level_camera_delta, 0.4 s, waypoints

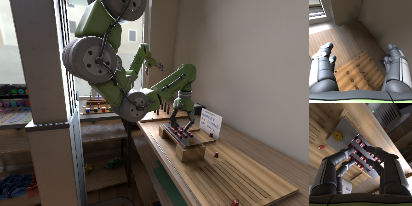R 146 296 639, 1 100 0, -92 1 38, 29, tips 19 -23 146, 18 22 146, -18 23 147, -18 -23 147. L 7 74 1282, 36 62 70, 93 -26 -25, 126, tips 18 74 147, 18 -74 147, -18 -74 147, -18 74 147. Base. Camera 425, 1 27 96, 100 -5 0

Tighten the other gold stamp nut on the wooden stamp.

R476499547500403500499t500500500i500500500m500500500r500500500 L500500500500500500500 B500500500
